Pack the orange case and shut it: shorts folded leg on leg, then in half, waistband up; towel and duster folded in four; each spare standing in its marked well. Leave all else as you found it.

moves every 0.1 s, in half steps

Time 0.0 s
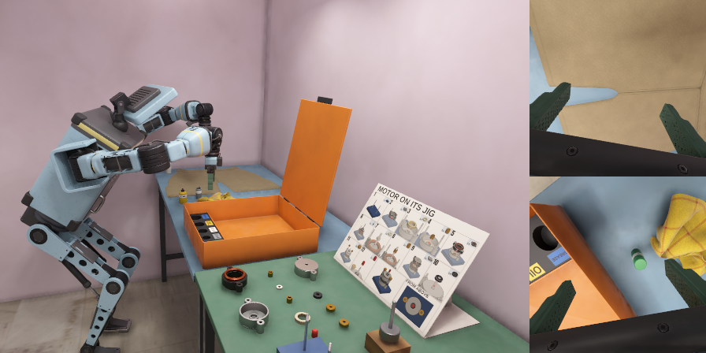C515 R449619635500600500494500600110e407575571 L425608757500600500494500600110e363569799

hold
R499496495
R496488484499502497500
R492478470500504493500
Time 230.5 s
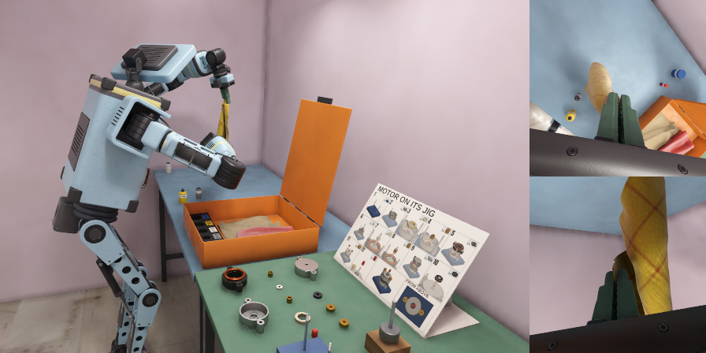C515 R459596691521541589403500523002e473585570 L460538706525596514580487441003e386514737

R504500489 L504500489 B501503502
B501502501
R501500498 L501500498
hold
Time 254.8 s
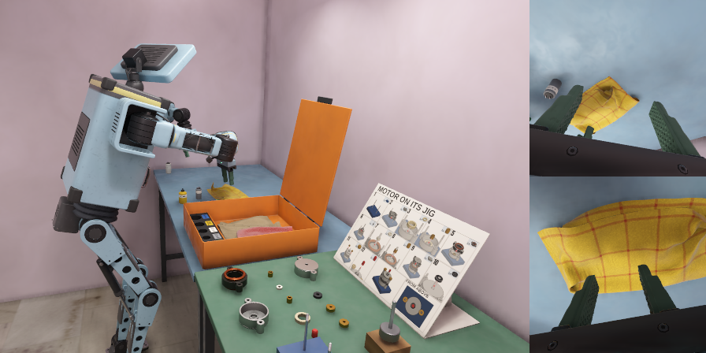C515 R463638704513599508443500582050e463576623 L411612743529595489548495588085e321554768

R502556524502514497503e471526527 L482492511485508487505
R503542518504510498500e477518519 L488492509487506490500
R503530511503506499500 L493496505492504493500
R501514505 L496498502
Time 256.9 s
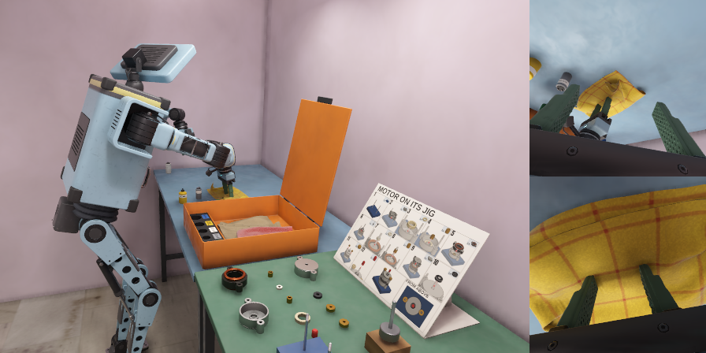C515 R463655708515598509450499587053e455583628 L408610745536591479552500586090e312554766

R498506499498502499494
hold
hold
hold
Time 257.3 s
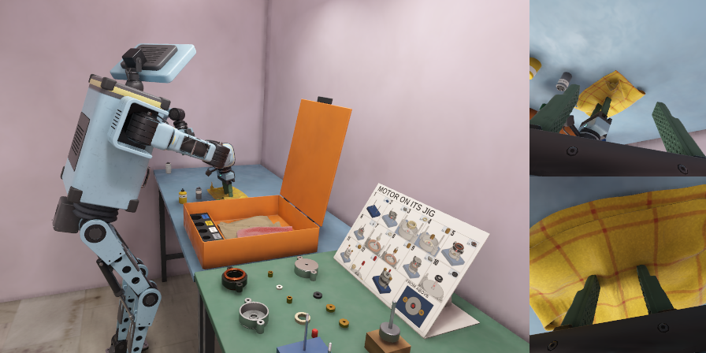C515 R463655708516598509451500587047e455583628 L408610745536591479552500586090e312554766

R502506497499500502495
hold
R502506497498500499495
hold
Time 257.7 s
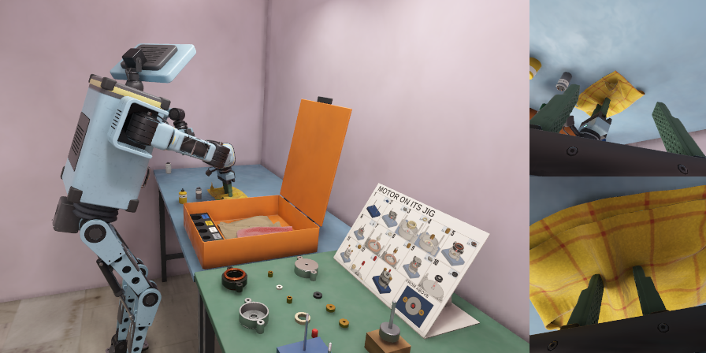C515 R463655708515598509451500587037e455583628 L408610745536591479552500586090e312554766

R501508498498500499495
hold
R502506497500500500495
hold
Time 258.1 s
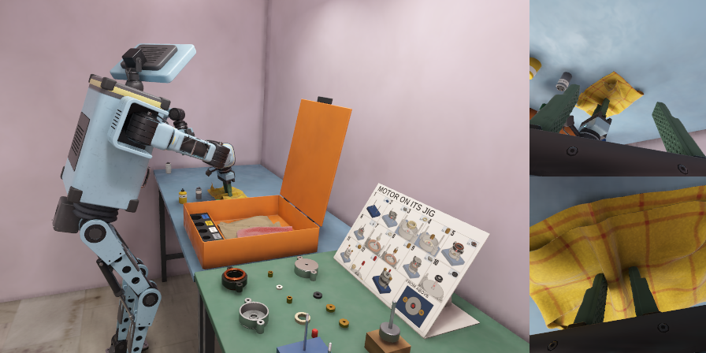C515 R463655708515598509450499587028e455584628 L408610745536591479552500586090e312554766

R502508497497500501495
hold
R501508498498500499494
hold
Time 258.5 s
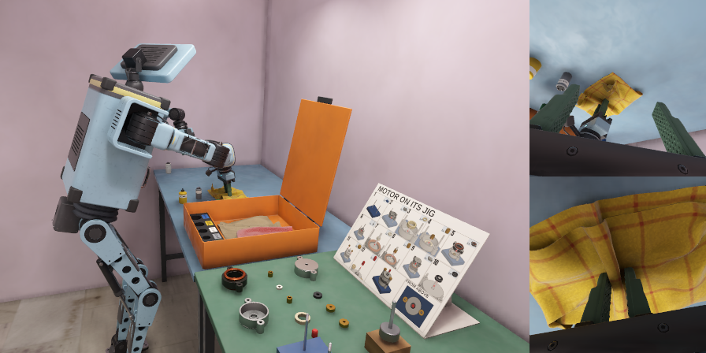C515 R463655708515598509450500587018e455583628 L408610745536591479552500586090e312554766

R502506497500500500495
hold
R502506497498500499496
hold
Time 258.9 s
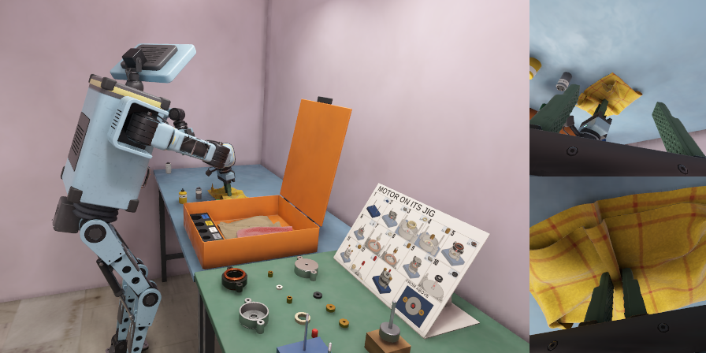C515 R463655708515598509450500587013e455583628 L408610745536591479552500586090e312554766

R501508498500500500494
hold
R500508496500502500494
R502508497498502499494
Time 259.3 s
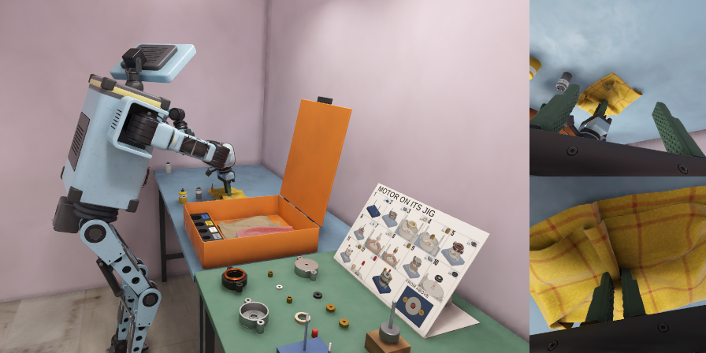C515 R463655708515598510451499587011e455584628 L408610745536591479552500586090e312554766

R502506497497500501494
hold
R502508497
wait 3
R501498498
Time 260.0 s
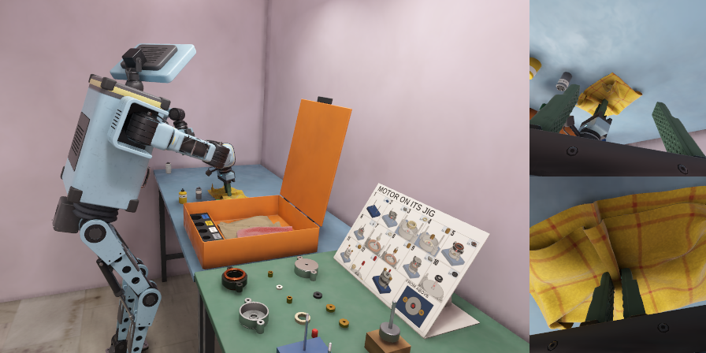C515 R463655708515598509450500587011e455584628 L408610745536591479552500586090e312554766

R502492497
R501480498
R498470499499500502500
R498462499
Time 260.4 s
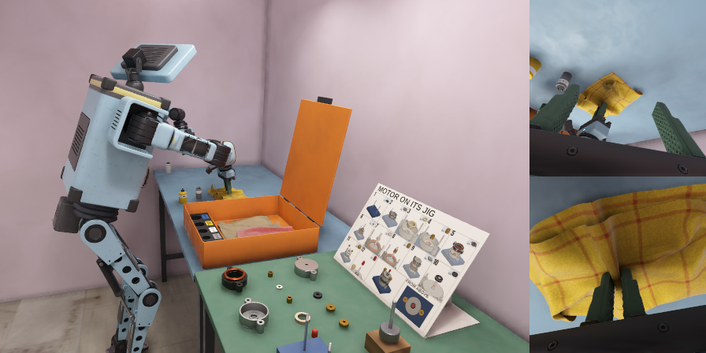C515 R463651708515599508450500587011e456582627 L408610745536591479552500586090e312554766

R500456500498500503500
R500456500
R500456500498500503500
R500456500
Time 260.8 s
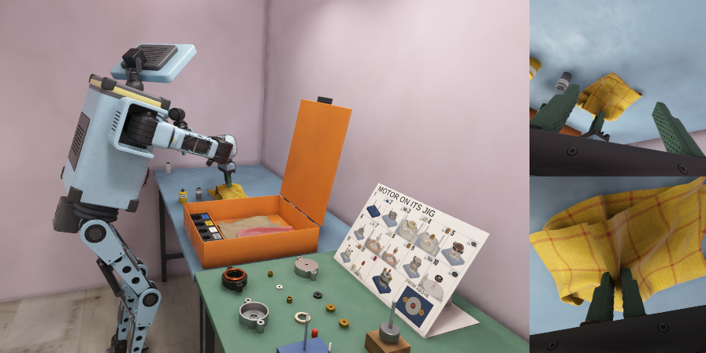C515 R463641708513599507450500587011e459578627 L408610745536591479552500586090e312554766

R498456499498500503500
R498456499e510472503
R500454500
R500454500498500503500
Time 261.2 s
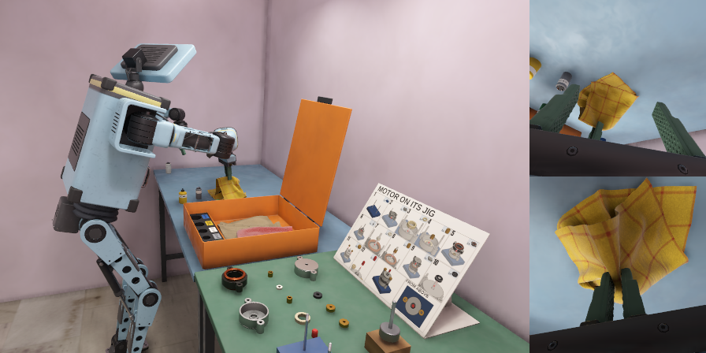C515 R463631708512599506450500587011e461572627 L408610745536591479552500586090e312554766

R498456499497500505500
R499456502497500505500
R497456501
R498456499496500502500
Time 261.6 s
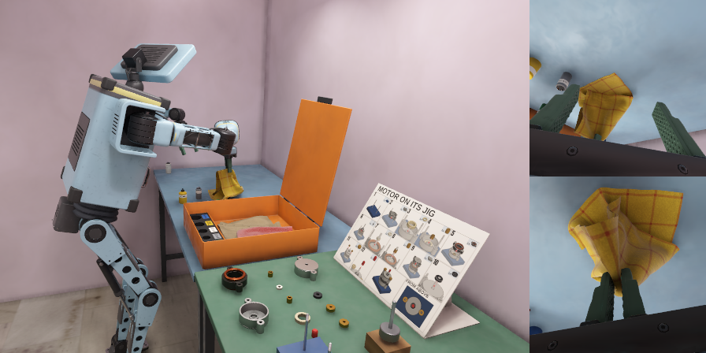C515 R462622708508600505450500587011e461568628 L408610745536591479552500586090e312554766

R498456499498500503500
R500456500497500505500
R501456498
R498460499498500503500
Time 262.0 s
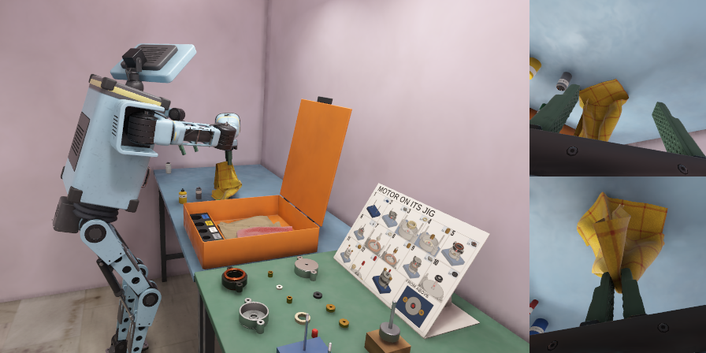C515 R462612707505600503450500587011e462563629 L408610745536591479552500586090e312554766

R498466499498500503500
R500474500498500503500
R500482500
R500490500
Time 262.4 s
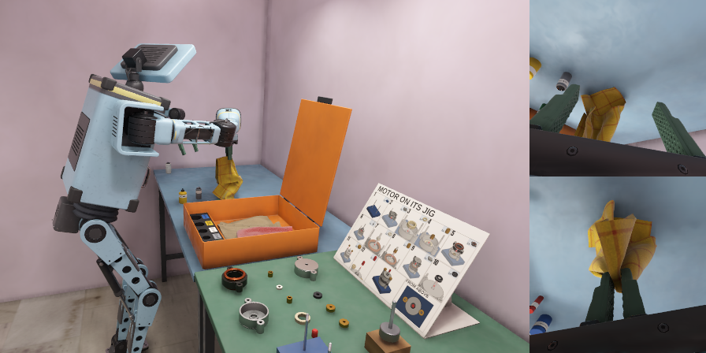C515 R462606707503600501450500587011e461561630 L408610745536591479552500586090e312554766

hold
hold
hold
hold
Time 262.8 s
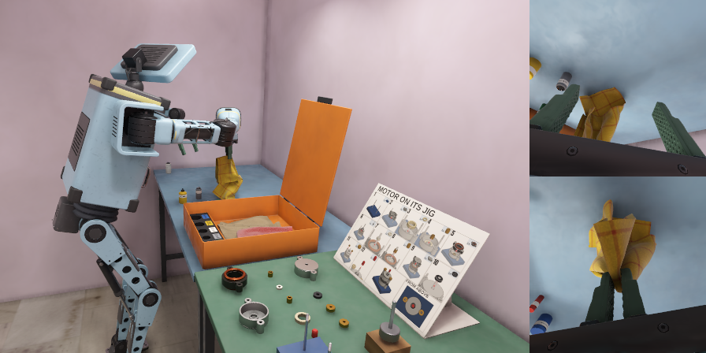C515 R462606707503600501450501587011e461560630 L408610745536591479552500586090e312554766

hold
hold
hold
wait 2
R500494500499504502500 L501492498498500499500
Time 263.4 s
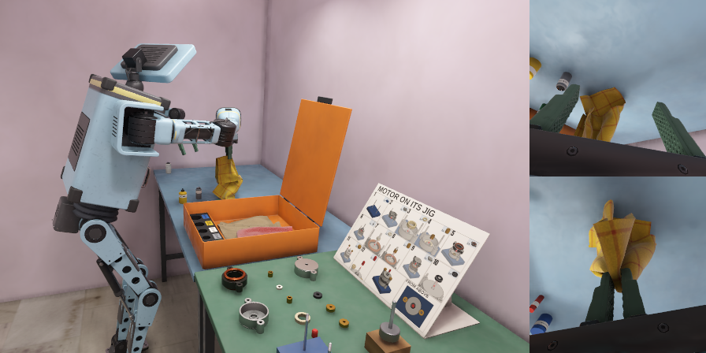C515 R462606707503600501451501587011e462560630 L408610745536591478552500586090e312554766

R501486498500508504500 L502482497498500496497
R499476497499512506500e502482501 L504470493495500493500
R500472496498516508500 L505460491494500490500
R501464494498520508500 L507452488493500489500
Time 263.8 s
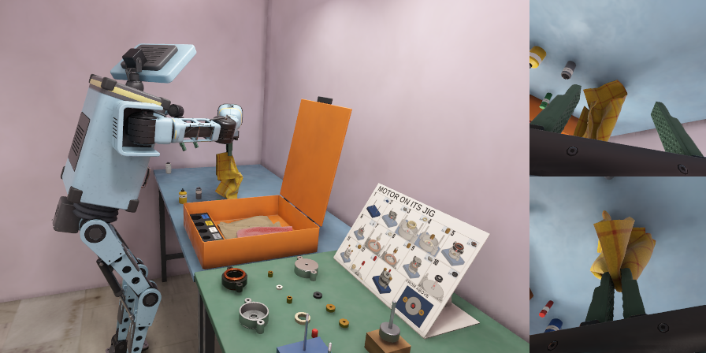C515 R462600706498600500460499592011e462557630 L409603743541588475551500586087e310553766

R501460494497524510500 L507448483493498489497
R502460492497524510500 L508446482492498486500
R500462493499524511500 L508448482492500486500
R500464491499524511500 L509450480492500486500
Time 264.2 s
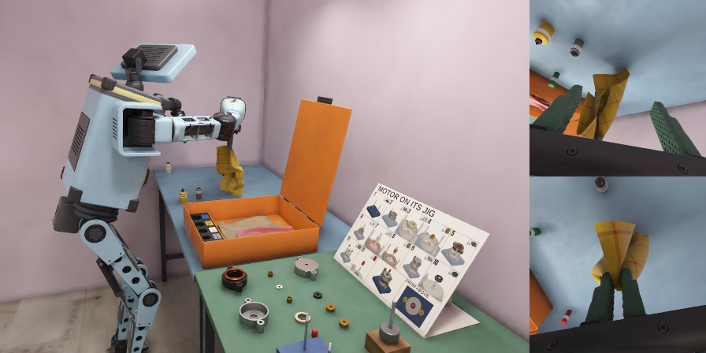C515 R462592705491600499477498597011e462554630 L410592739550582471551500586084e307552765

R502466492496524511500 L512450479491500488496
R502468492496524511500e502476497 L512452479491500488500
R500470493497524510500e505472491 L510454478492500486500
R500470491500524509500e510480487 L511456476492498486500
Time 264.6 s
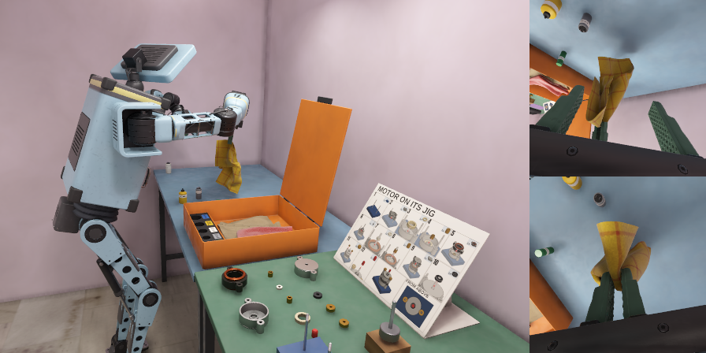C515 R463585703483599499495500600011e463549629 L413581735558574466550500586080e306550764

R500472491503524511500e513488485 L514458476494498487500
R502474492502524513500e511496481 L517460475493500489500
R502474492502524513500 L520458472493500489497
R500476491503526511500 L522460473493500489500
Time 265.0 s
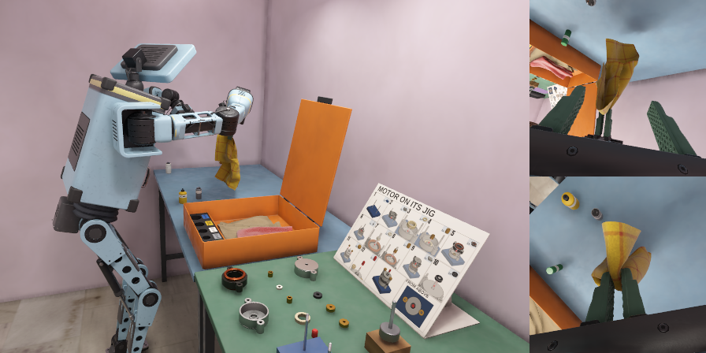C515 R463579701475597505514499599011e465548626 L417572729564568463550500587077e307550765

R500474491503526511500 L523460472494500487500
R500476491503524511500 L526462471492500486500
R500478491501524510500 L529464470492500486500
R500480491501524510500 L531466469493498489500
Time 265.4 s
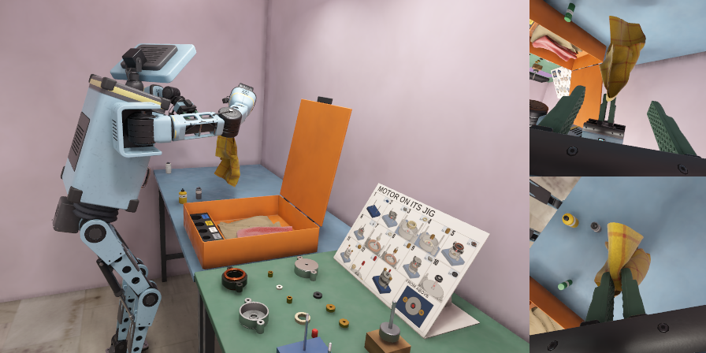C515 R463575699470595511530499595011e468548622 L422565724569560460550500587077e312549766

R503480490503524511500 L531466469493498489497e528492507
R503482490504520509500 L529470470494500490500e527492506
R502486492502518508500 L525474473494500490500e523490504
R499488495501514505500 L521480480496500491500e519496504
